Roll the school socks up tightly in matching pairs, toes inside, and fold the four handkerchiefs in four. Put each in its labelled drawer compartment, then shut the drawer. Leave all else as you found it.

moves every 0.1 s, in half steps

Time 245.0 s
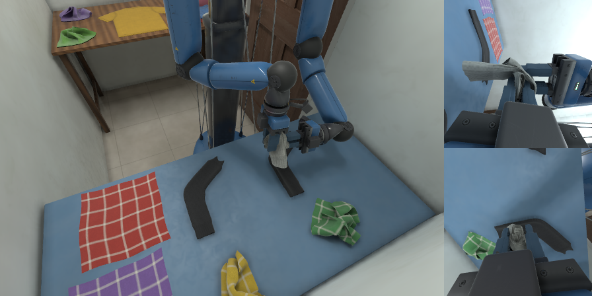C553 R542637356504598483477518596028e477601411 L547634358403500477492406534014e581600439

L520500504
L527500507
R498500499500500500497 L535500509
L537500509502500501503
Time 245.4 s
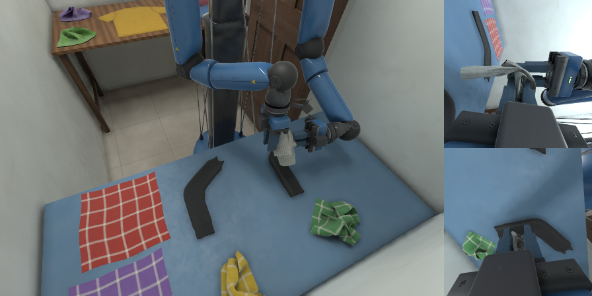C553 R542637356504598483477517596023e477601411 L554634359403500477492406533014e582599439

R499500502500500500497 L532498507506500501500
L524500506513498501507
R500500500500500500497 L520500504520498500500
L512500503517500501500
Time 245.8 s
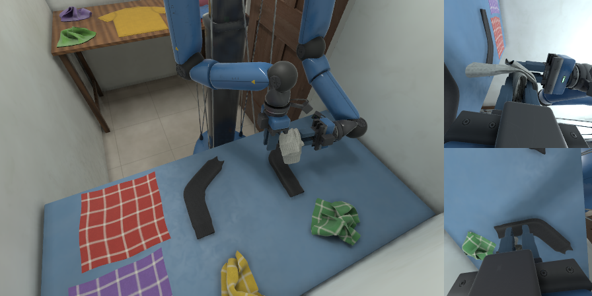C553 R542638356504598483477517596017e477601411 L559634360403502476492403523021e583599439

R500498500500500500497
hold
R500500500500500500497
hold
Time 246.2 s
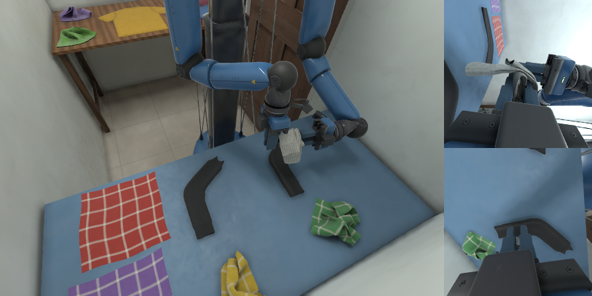C553 R542637356504598483477517596011e477601411 L559634360403502477493403521021e583599439

R500500500500500500497
hold
R500500500500500500497
hold
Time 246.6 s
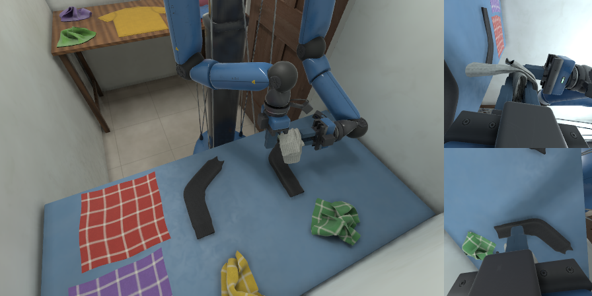C553 R542638356504598483477517596000e477601411 L559634360403502477493403521021e583599439

hold
hold
R497496501503502497506 L500500500500500500496
R494494499507506494508 L500498500500500500490
R491494496513508490500 L499498502500500500490
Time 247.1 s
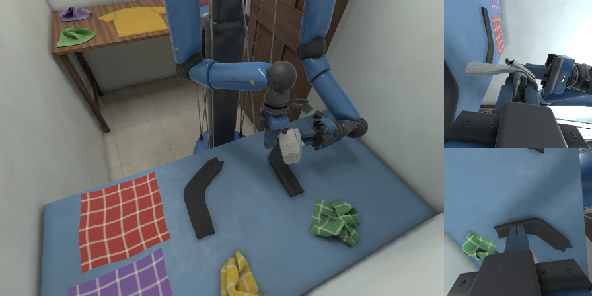C553 R541637356506599485480515597006e477601411 L559634360403502477493403521017e583599439

R491492496518510488507 L499498502500500500492
R491490496519512486500
R491490496520512484505 L500498500500500500495
R491492496522514483500 L500498500500500500495
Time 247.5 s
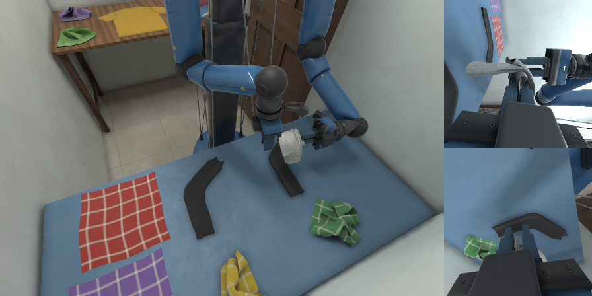C553 R539635355516599499489503599018e477601411 L559634360403502477492403521009e583599439

R493492497522514483504 L499498502500500500495
R494496499522514483500 L499498502500500500495
R496498498522514483504
R498498499522514483500
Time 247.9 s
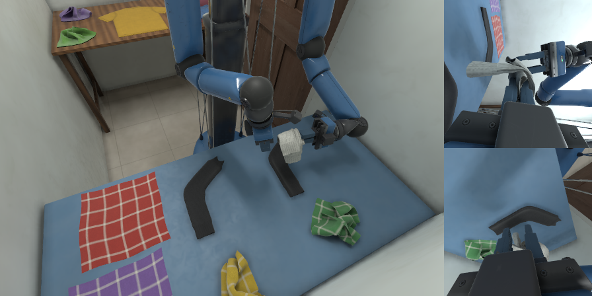C553 R538634355528595512498488599026e477601410 L559634361403502477492403521009e583599439

R498498499522514483503
R498498499522512485500
R498496499522512485504
R500496500522514483500
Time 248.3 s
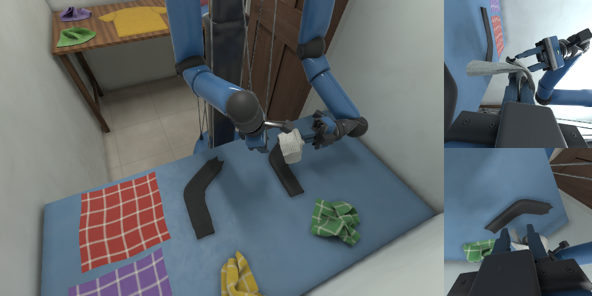C553 R537633354543587525507469595033e478601409 L559634361403502477493403521009e583599439

R500498500522514483503
R500498500522514483500
R500498500522514483504
R500498500522514483500
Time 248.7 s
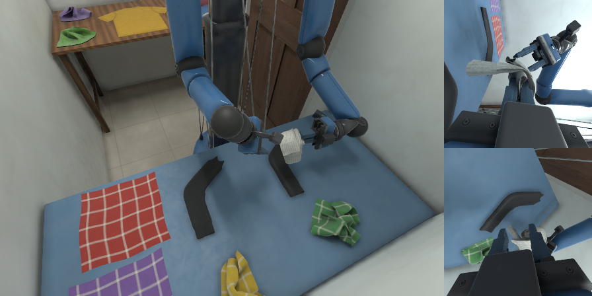C553 R537633354555577533511454588040e477601409 L559634361403502477493403521009e583599439

R501498498522514485503
R503496499522514485500
R504496502520514483503
R504498502520514483500
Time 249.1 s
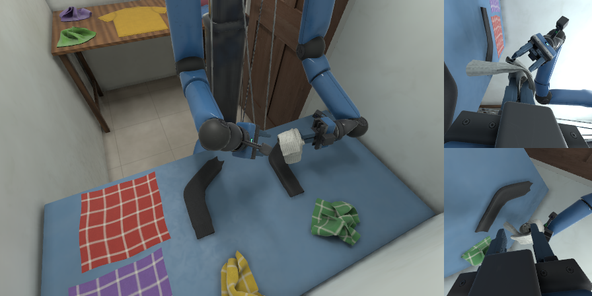C553 R538632354568563538513439578046e477601409 L559634361403502477493403521009e583599439

R504498502522512483503
R504498502522512483500
R504498502522514483500
R506500502522514483500
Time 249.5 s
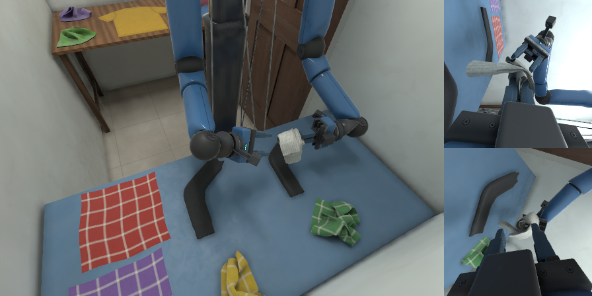C553 R539632354580544540511423563049e477601409 L559634361403502477493403521009e583599439

R506500502522514483505
R505500504522514485500
R507502505522514485500
R507502505522514483500
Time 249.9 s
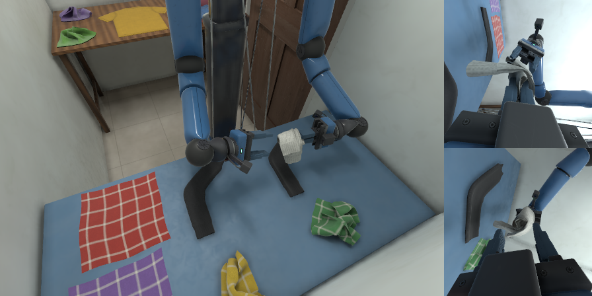C553 R540632355589527537507412548054e476601411 L559634361403502477493403521009e583599439

R507502505522514483505
R507504505522514483500
R507504505520514483500
R507502503520512484500
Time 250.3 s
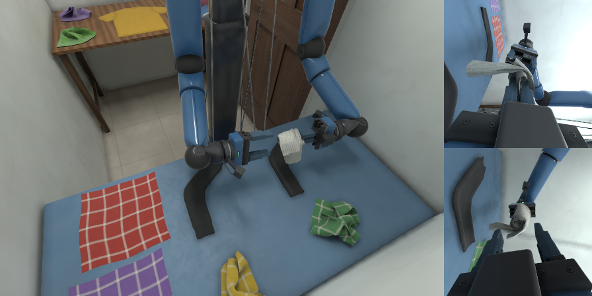C553 R542633356595509530499405532059e476601413 L559634361403502477493403521009e583599439

R507502503518510488503
R505502504513510490500
R503502503509508493500
hold
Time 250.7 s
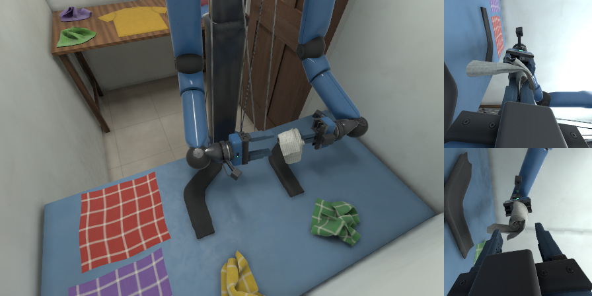C553 R543634357597499524494403523062e476601415 L559634361403502477493403521009e583599439

R502500501501500498500
hold
R500500500
hold
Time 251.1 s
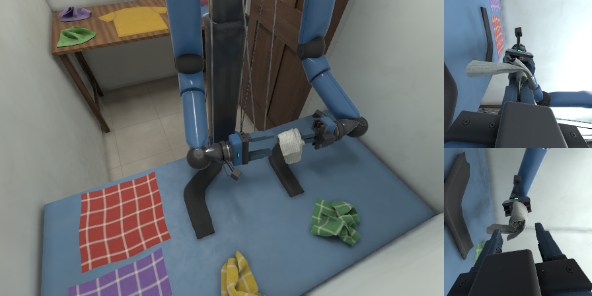C553 R543634357597497523492403521062e476601414 L559634360403502477493403521009e583599439

R505500504
R512500507500500500497
R517498512
R522498514
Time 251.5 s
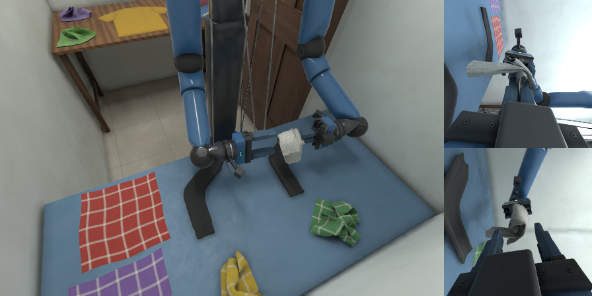C553 R546634359597497523492403521059e476601415 L559634361403502477493403521009e583599439

R529498514
R531498513500500500496
R536500513
R537500511500500500491
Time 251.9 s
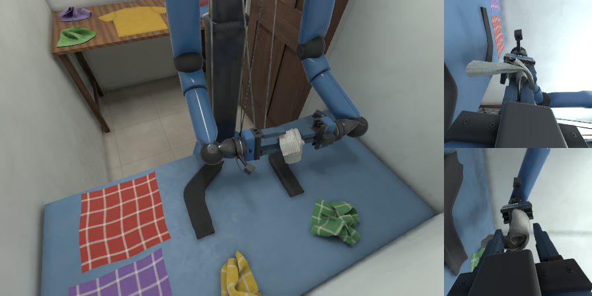C553 R554634361597497524492403521048e475601416 L559634361403502477493403521009e583599439

R529498508
R517498505
R507500503
R502500501
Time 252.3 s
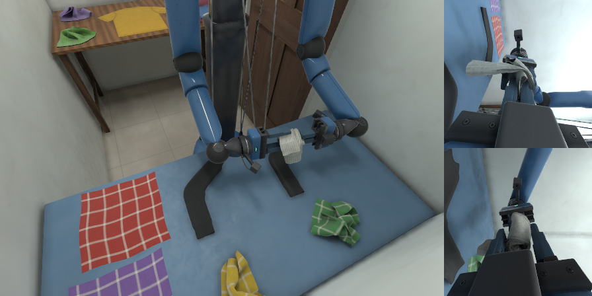C553 R557633362597498524492403521046e475601416 L559634361403502477493403521009e583599439

hold
R500500500500500500479
R500500500
R500498500
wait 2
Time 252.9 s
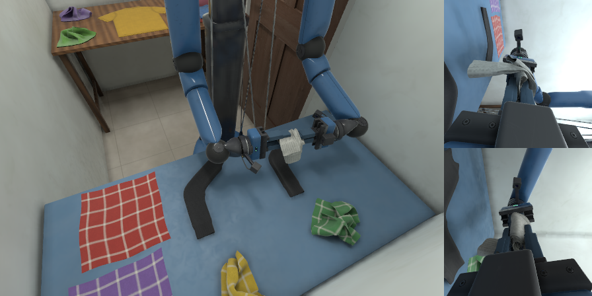C553 R557633362597498524492403521025e475601416 L559634361403502477492403521009e583599439

hold
hold
hold
hold
R500500500
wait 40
R500500500500500500490
R500500500500500500490
R501498498500500500490
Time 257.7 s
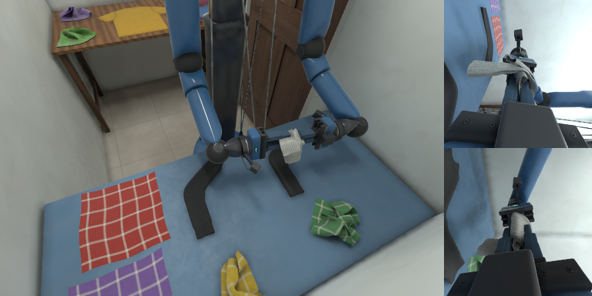C553 R557633362597497524492403521018e475601416 L559634361403502477492403521009e583599439

R501498498500500500490
R501498498500500500492
R500498500500500500492
R500498500500502500492
hold
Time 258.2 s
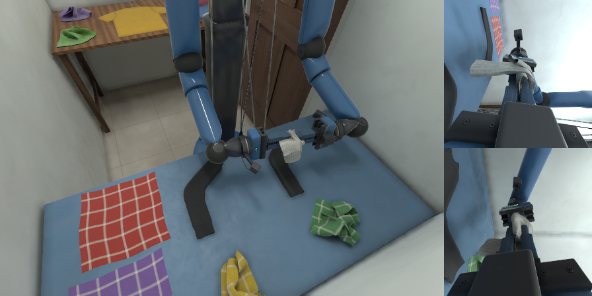C553 R557633362597498523493403521013e475601416 L559633360403502477493403522009e583599439

R502498501500500500493
R502498501500500500493
R501498498500500500493
hold
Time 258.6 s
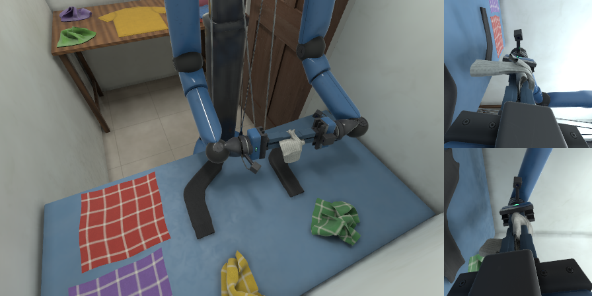C553 R557633362597498523493403521013e475601416 L559633360403502476493403522009e583599439

hold
hold
hold
hold
hold
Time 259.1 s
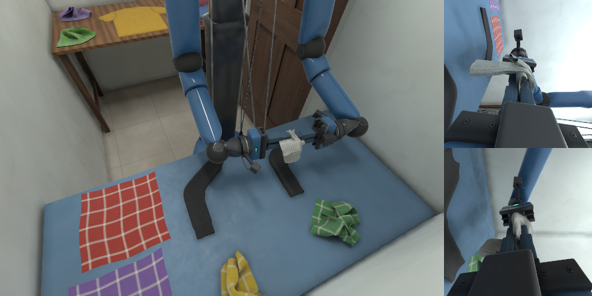C553 R557633362597498523493403521013e475601416 L559633360403502476493403522009e583599439

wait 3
L499502502501500498510
L499502502501500498507
hold
hold
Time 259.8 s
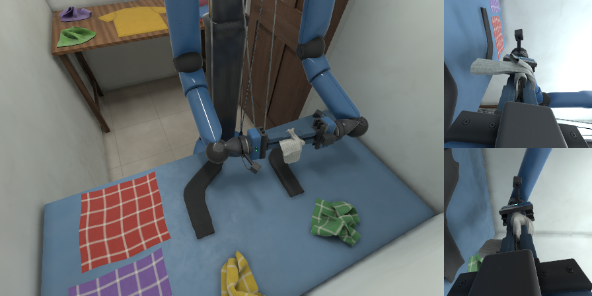C553 R557633362597498523493403521013e475601416 L559634360403502476492403521016e583599439

hold
hold
hold
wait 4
L508498501
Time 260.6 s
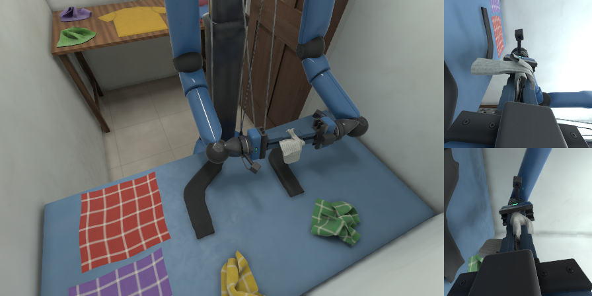C553 R557633362597498523493403521013e475601416 L559634361403503476492403521016e583599439

L518498503
L529500508
L537500511500500500503
L537498509499502497500
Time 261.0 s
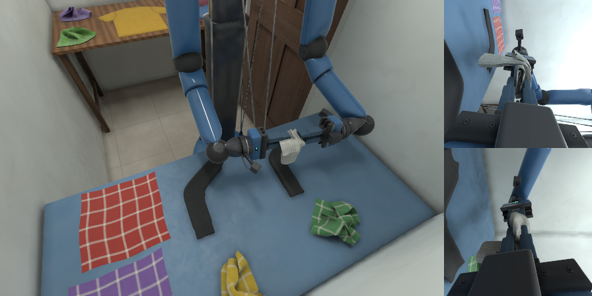C553 R557633362597498523493403521012e475601416 L566634362403503476492403521016e585599439

L534498508496502494508
L522498505492504483500
L513496501489506476504
L508494501488508473500
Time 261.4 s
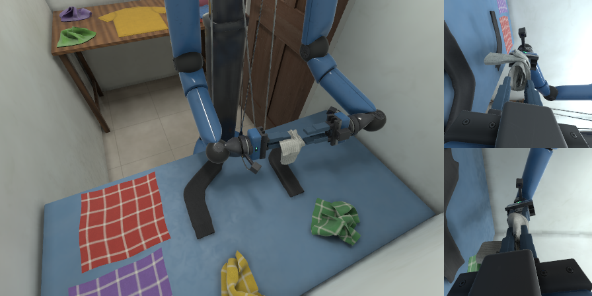C553 R557633362597498523493403521012e475601416 L571633363403515479480406528028e586599438

L507490503488508473504
L506488501488508473500
L504488500487506475504
L504488500485506474500
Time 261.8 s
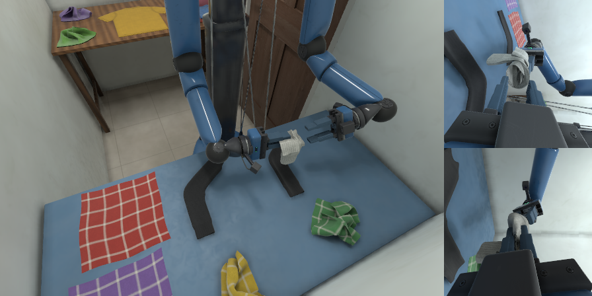C553 R557633362597498523493403521012e475601416 L572631363407532482463416539036e584599440

L504490500486508472504
L502490501488510473500
L499492502489512476503
L499492502487512475500
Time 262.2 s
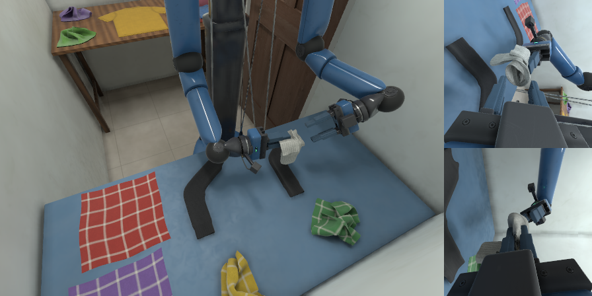C553 R557633362597498523493403521012e475601416 L573629363414549485451429551043e583600441

L500490500487512475504
L499488502487512475500
L497488501487512475503
L496490500489512476500
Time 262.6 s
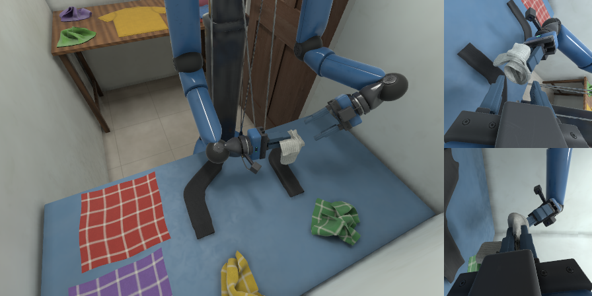C553 R557633362597498523493403521012e475601416 L572626364424564486443446562050e582600442

L495490502489512476504
L495490502487512475500
L496490500487512475503
L496492500487512475500
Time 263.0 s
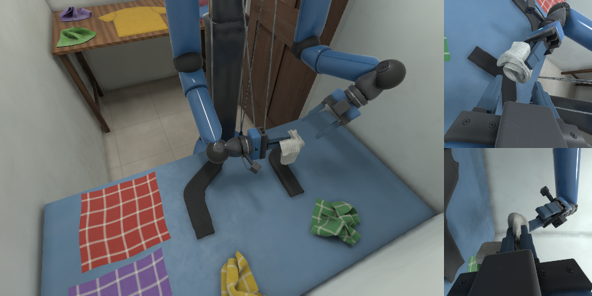C553 R557633362597498523493403521012e475601416 L572624364435575486441462571057e580600443

L496492500487512475504
L494494499487512475500
L494494499489510476503
L494496499489512476500
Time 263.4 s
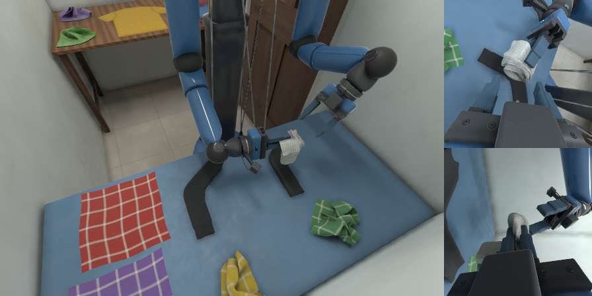C553 R557633362597498523493403521012e475601416 L570623364451586483442483580064e578600445

L494498499487512475504
L494498499491514475500
L493498501496514474505
L489500500497516472500
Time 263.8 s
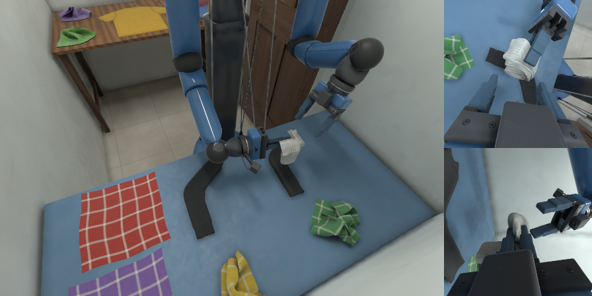C553 R557633362597498523493403521012e475601416 L569623364467593482450499587073e577600447

L489502500497516472504
L488500497498516475500
L486498498498516475504
L486498498496514474500
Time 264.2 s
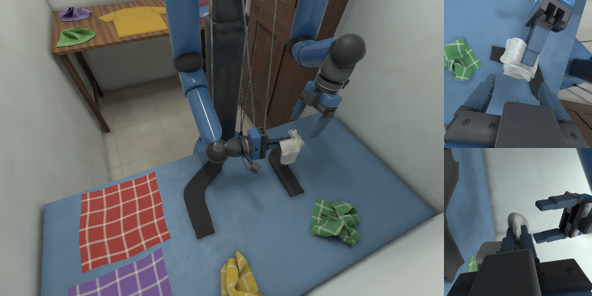C553 R557633362597498523493403521012e475601416 L566623363482597483461509591081e576600446

L486498498496514474504
L486500498498514475500
L486500498499514478500
L488500497498510484500
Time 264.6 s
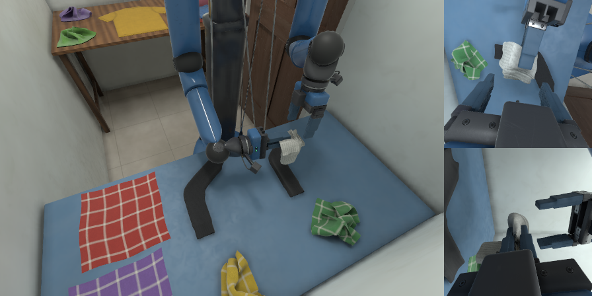C553 R557633362597498523493403521012e475601416 L563623363500598481475519595085e575600445

L492500499498506488500
hold
hold
L500498500
hold
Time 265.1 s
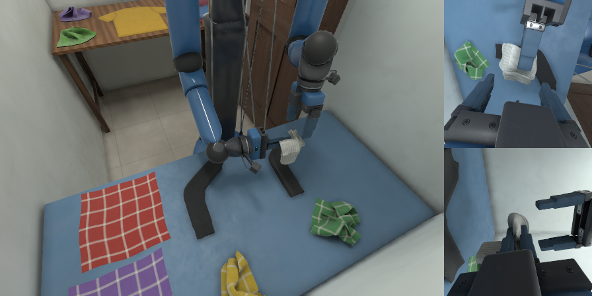C553 R557633362597498523493403521012e475601416 L562623363503598480477520595085e574600445

L500500500
L497506497
L496514494503502499503
L495522491
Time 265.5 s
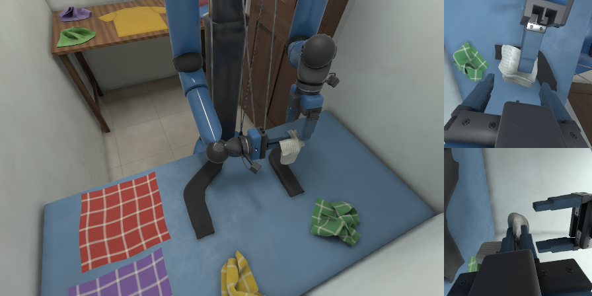C553 R557633362597498523493403521012e475601416 L561625362504598481478519596085e574600444

L494528489503500499500
L494536489
L493542491502500501500
L494542493
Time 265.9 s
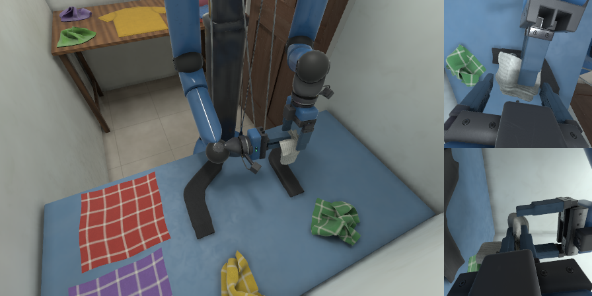C553 R557633362597498523493403521012e475601416 L560633359504599483478517596088e574600443

L497536497500500500480
L497522501
L498506504500500500463
L498500506
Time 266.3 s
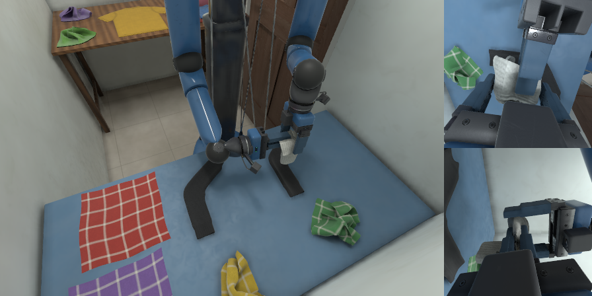C553 R557633362597498523493403521012e475601416 L559637359504599483478517596076e574600444

L498498506500500500460
L498498506
hold
L499500502500500500497
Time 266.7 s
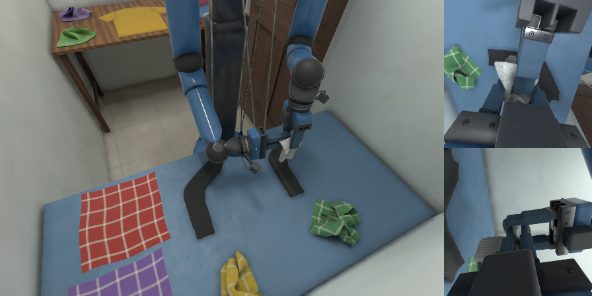C553 R557633362597498523493403521013e475601416 L559637360504598483477517596044e574600445

hold
hold
hold
hold
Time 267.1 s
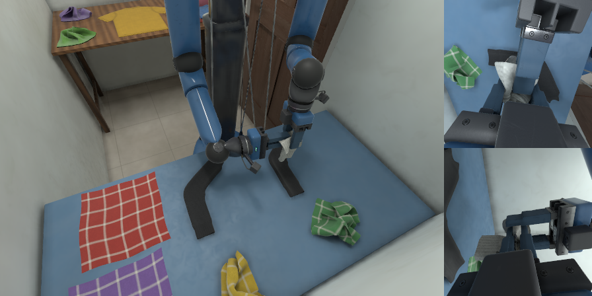C553 R557633362597498523493403521013e475601416 L559637360504598483477517596044e574600445

hold
hold
hold
hold
